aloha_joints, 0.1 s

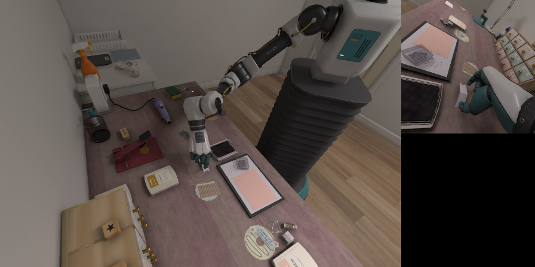R joints 18 42 80 66 -67 -37, 501 -444 35, 1 7 -100, 88 47 4, 31, tips 15 15 124, 15 77 125, 6 43 74, -10 40 66, -21 39 59. Torso joints 324. Camera 930 -350 635, -68 -18 -71, -31 95 5
[0.318, 0.738, 1.395, 1.154, -1.170, -0.652, 0.32, 0.015, 0.015, 0.124, 0.015, 0.077, 0.125, 0.006, 0.043, 0.074, -0.010, 0.040, 0.066, -0.021, 0.039, 0.059, 0.324]

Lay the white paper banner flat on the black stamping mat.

[0.241, 0.755, 1.472, 1.102, -1.063, -0.425, 0.22, 0.015, 0.022, 0.124, 0.015, 0.072, 0.125, 0.006, 0.043, 0.074, -0.010, 0.040, 0.066, -0.021, 0.039, 0.059, 0.324]
